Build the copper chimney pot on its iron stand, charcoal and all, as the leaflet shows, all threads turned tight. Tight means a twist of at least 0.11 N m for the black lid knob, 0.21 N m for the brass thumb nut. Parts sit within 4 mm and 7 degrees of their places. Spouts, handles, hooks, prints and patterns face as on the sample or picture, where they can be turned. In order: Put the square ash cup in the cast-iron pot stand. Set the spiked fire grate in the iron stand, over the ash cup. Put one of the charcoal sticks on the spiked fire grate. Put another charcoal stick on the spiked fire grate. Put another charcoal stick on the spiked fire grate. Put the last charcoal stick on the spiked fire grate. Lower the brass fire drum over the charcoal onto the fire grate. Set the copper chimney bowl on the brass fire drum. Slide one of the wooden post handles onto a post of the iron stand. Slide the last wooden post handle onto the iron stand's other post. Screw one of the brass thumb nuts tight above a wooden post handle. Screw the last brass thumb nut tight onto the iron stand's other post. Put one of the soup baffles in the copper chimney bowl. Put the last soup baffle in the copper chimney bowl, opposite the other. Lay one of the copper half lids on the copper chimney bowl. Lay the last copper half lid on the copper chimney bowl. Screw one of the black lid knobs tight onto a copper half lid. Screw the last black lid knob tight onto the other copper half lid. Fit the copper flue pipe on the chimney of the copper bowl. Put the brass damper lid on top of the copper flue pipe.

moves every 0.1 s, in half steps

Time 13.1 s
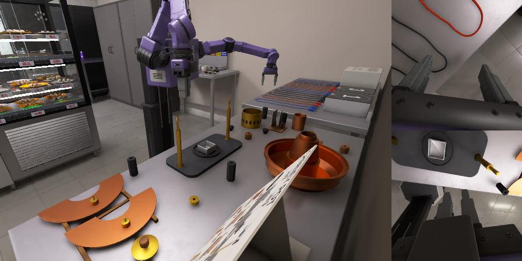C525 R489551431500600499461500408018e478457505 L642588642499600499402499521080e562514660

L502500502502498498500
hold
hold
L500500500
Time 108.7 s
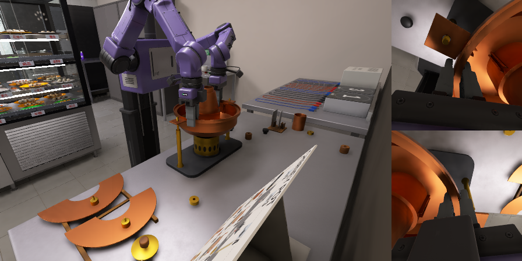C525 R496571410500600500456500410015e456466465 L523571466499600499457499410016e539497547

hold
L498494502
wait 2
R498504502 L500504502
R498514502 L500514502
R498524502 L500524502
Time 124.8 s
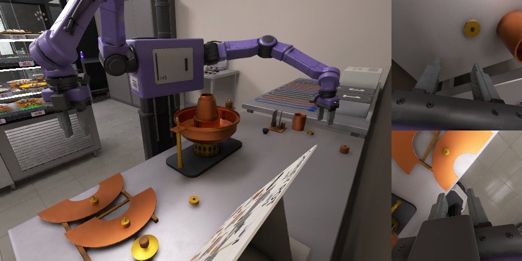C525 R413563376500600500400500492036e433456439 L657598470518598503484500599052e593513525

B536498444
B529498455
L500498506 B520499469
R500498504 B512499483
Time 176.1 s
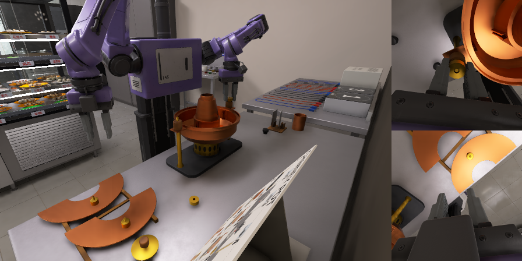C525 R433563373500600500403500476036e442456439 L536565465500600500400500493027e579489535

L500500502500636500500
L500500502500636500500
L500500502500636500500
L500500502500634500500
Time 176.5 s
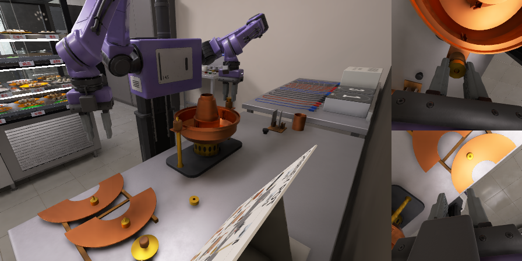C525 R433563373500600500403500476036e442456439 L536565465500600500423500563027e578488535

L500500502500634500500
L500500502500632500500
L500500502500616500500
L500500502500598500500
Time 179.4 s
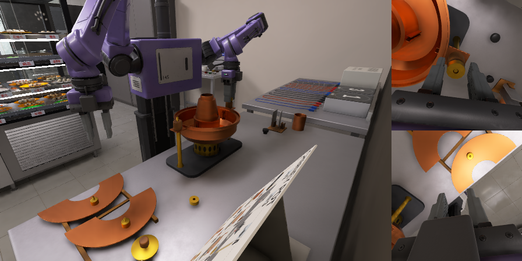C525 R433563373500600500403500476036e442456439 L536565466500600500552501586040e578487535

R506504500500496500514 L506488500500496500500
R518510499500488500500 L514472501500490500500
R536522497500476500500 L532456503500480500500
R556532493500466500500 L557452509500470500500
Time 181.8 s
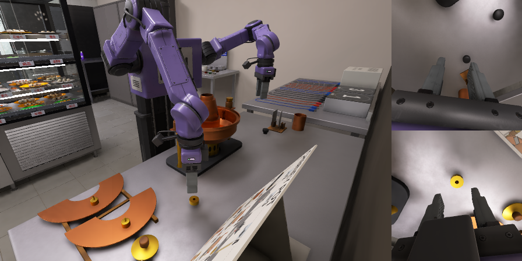C525 R495599365500600500506500400050e462485416 L572564471500600500492500600040e581494553

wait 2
R500500500
hold
R500502500
R500514500500508500500
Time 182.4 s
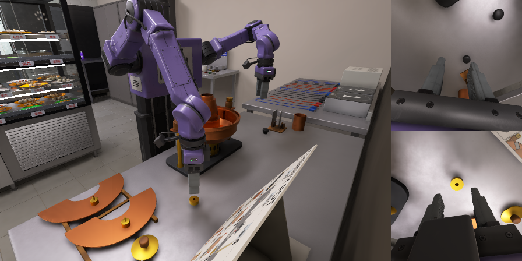C525 R496600365500600500507500400050e463486416 L572564471500600500492500600040e581494553

R500528500500514500500
R500544498500522498500
R500554498500524498500
R500560500
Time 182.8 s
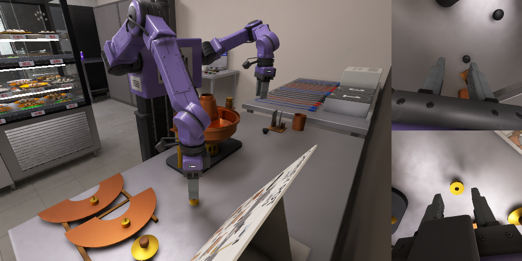C525 R496605365500600500497500400050e464490414 L572564471500600500492500600040e581494553

R500558500500510500500
R500546500500504500500
R500534500
hold
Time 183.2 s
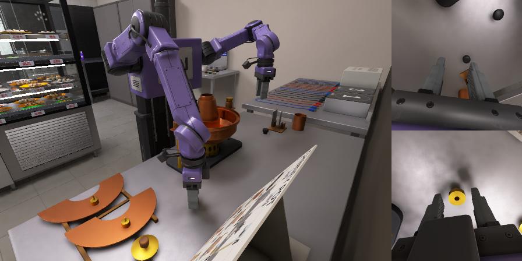C525 R496614365500600500493500400050e466496412 L572564471500600500492500600040e581494553

hold
hold
hold
R500500500500500500460
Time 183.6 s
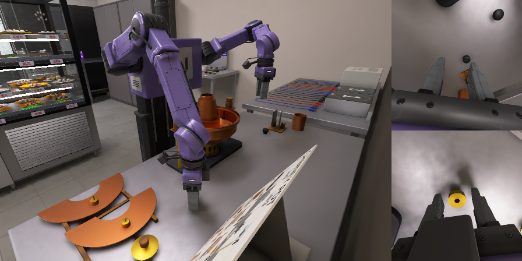C525 R496615365500600500493500400050e466497412 L572564471500600500492500600040e581494553

R500500500500500500460
R500500500500500500460
R498500500500500500472
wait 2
R500486502500498500500
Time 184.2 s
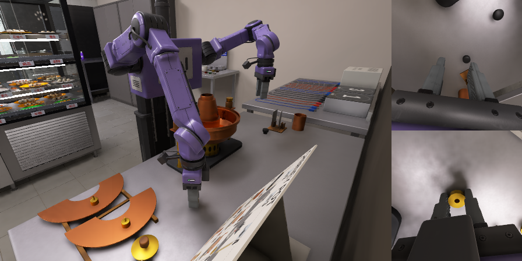C525 R496615365500600500493500400028e466497412 L572564471500600500492500600040e581494553

R500458504500496500500
R501430512500486500500
R500410524500474500500
R499406534500462500500e479422536
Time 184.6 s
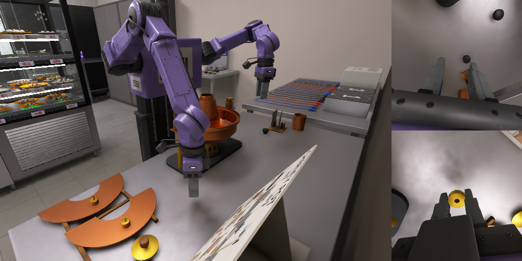C525 R496604367500600500501500400028e464490415 L572564471500600500492500600040e581494553

R497410540500454500500e477424538
R497416542500452500500
R500418544500450500500
R499420542502450502500
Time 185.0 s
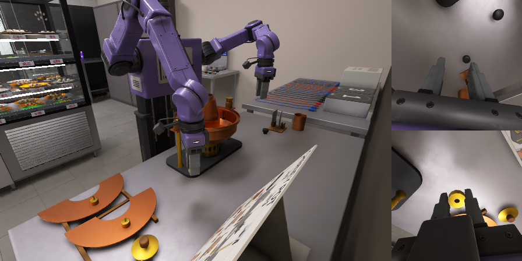C525 R496590374501600499528499404028e460477421 L572564471500600500492500600040e581494553

R500420544502450502500
R497420542502452502500
R497420542500452500500
R497420542500452500500
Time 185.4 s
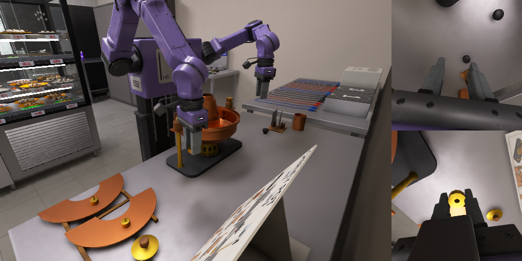C525 R495577381500600500553500415028e454468427 L572564471500600500492500600040e581494553

R499420542500450500500
R500420544500450500500
R499420542500452500500
R499420542500452500500
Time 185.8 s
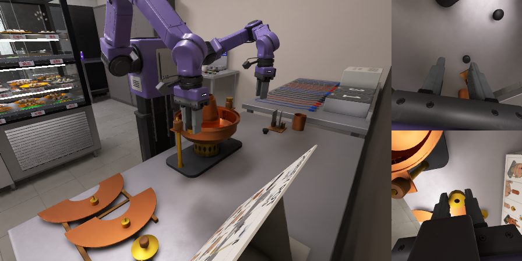C525 R495564388500600499574499433028e446460432 L572564471500600500492500600040e581494553

R499420542502452502500e452468532
R499428538502456502500e458474530
R499442532502464500500
R498460522500476500500
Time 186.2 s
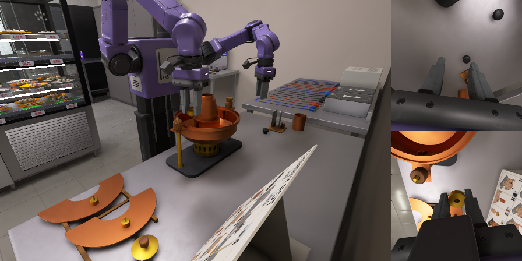C525 R495553394500600500588500453028e438456437 L572564471500600500492500600040e581494553

R499478512500486500500
hold
hold
hold
B499500500
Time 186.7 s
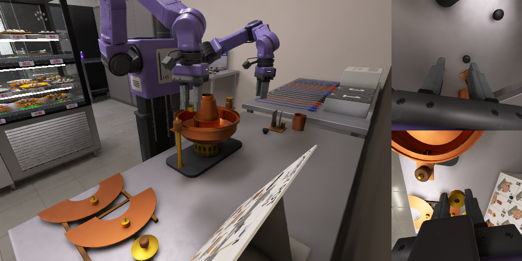C525 R495551395500600500590500457028e436455438 L572564471500600500492500600040e581494553

B490500500
B475500500
B461500501
L491492509500500498500 B455500502
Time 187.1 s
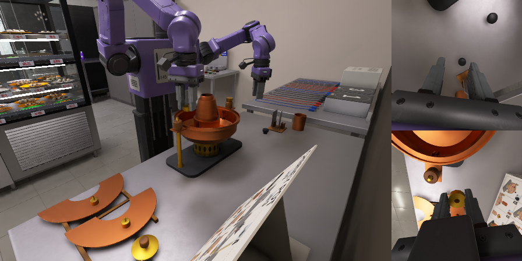C525 R490552400500600501590501456028e431455445 L567564476499600500493500600040e575494559

B459500502
R500498500 L500500500 B473500502
hold
hold
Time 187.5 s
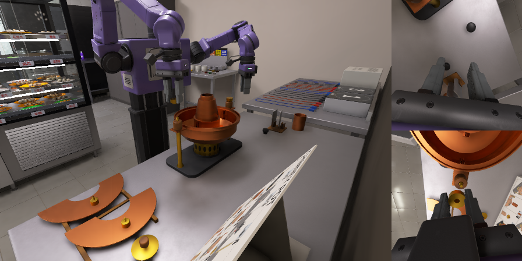C525 R481550412501600499590499457028e423455454 L558563488501600499492501600040e567494569

hold
hold
hold
hold
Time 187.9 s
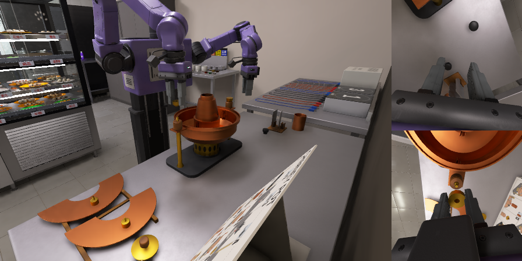C525 R482551410500600500590500457028e424455454 L559564487500600500492500600040e568494569

hold
hold
hold
hold
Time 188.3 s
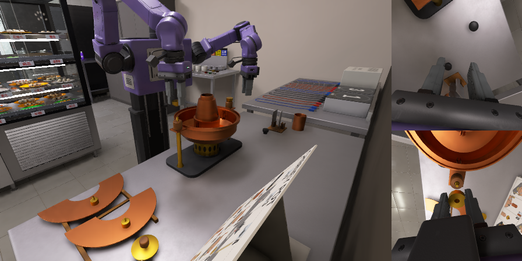C525 R483551410500600500590500456028e423455454 L560564486500600500492500600040e568494569

hold
R498504500
R500512500
R500516498
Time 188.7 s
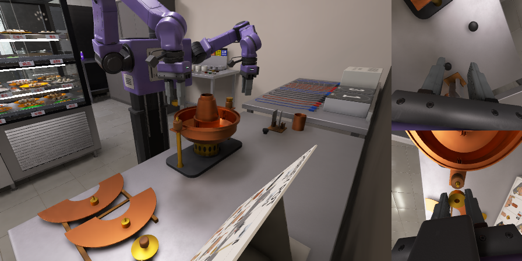C525 R482552410500600500590500456028e424455454 L559564486500600500492500600040e568494569

R500516500
R500512500
hold
hold
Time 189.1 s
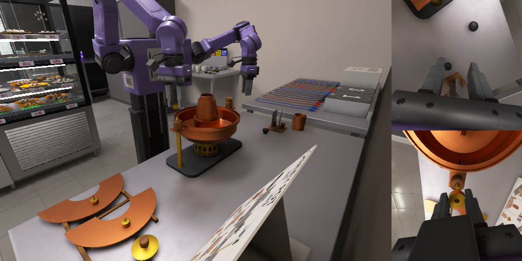C525 R482554410500600500590500456028e425455453 L559564486500600500492500600040e568494569

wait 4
R498498500
hold
R498500500
hold
hold
hold
R500512500
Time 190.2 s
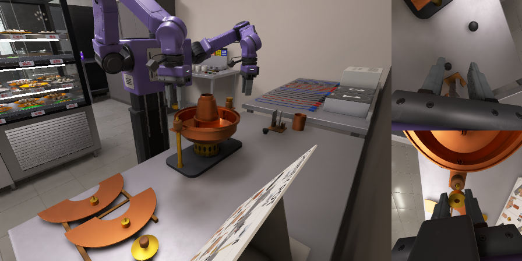C525 R482554410500600500590500456028e424455453 L559564486500600500492500600040e568494569

R502524500500502500500
R502534500
R502534500
R500526500
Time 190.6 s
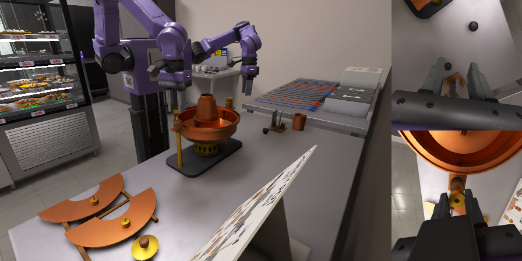C525 R482559410500600500590500456028e426457451 L559564486500600500492500600040e568494569

R500518500
R498512500
R500510500
R500508500
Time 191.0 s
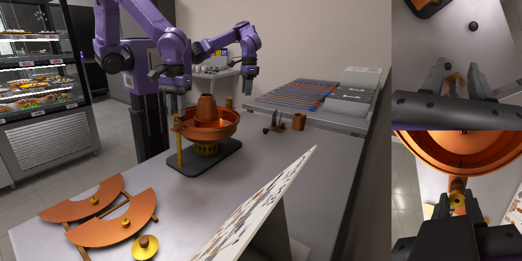C525 R482561410500600500590500456028e427457450 L559564486500600500492500600040e568494569

hold
hold
hold
R500500500
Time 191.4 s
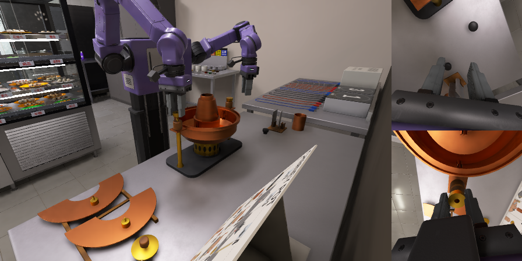C525 R482561410500600500590500456028e427457450 L559564487500600500492500600040e568494569

R502496498
hold
hold
R500500500
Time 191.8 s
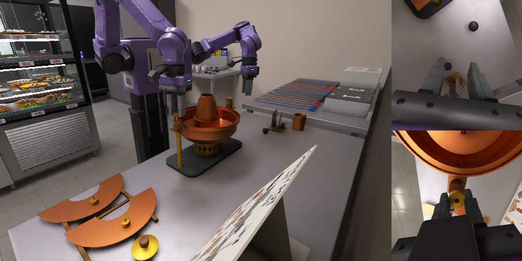C525 R483561410500600500590500456027e427457450 L559564486500600500492500600040e568494569

R500506500
R500508500
hold
hold
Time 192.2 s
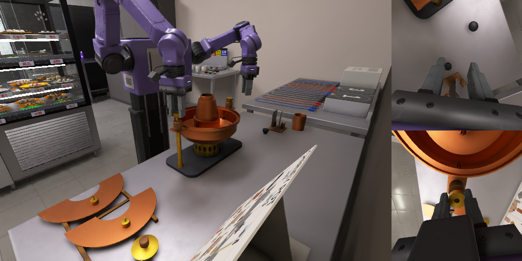C525 R483562410500600500590500456027e428458450 L559564486500600500492500600040e568494569

hold
hold
R500500500504500498500
R500500500506500498500
R500500500508500495500
